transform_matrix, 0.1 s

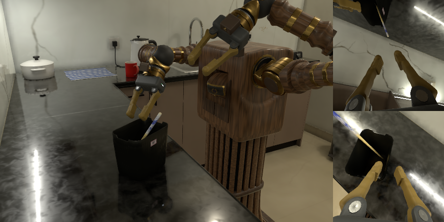R 544 184 1004, 58 40 -71, 51 -86 -7, 32. L 442 360 1176, 77 3 -63, -40 80 -45, 30. Camera 785 910 1301, -39 -85 -35, -91 42 0
right matrix: 0.635 0.508 0.582 0.544 0.319 -0.859 0.401 0.184 0.703 -0.069 -0.708 1.004; gripper: 0.032
left matrix: -0.493 -0.398 0.774 0.442 -0.602 0.798 0.027 0.360 -0.628 -0.452 -0.633 1.176; gripper: 0.030

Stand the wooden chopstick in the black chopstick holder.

right matrix: 0.637 0.507 0.581 0.529 0.321 -0.859 0.399 0.157 0.701 -0.068 -0.710 1.042
left matrix: -0.493 -0.398 0.773 0.442 -0.601 0.798 0.027 0.360 -0.628 -0.452 -0.633 1.176
